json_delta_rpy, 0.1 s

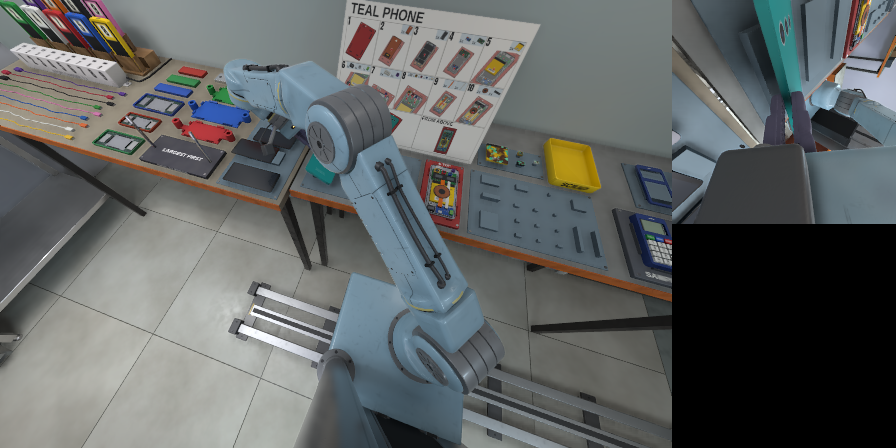R 416 402 882, 0 -74 -67, 1 -67 74, 8. Base. Camera 1 204 1310, 44 14 -89, 31 -95 0

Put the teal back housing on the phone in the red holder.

{"arm": {"position": {"x": 0.2, "y": -1.0, "z": 3.2}, "grip": 0.01}}
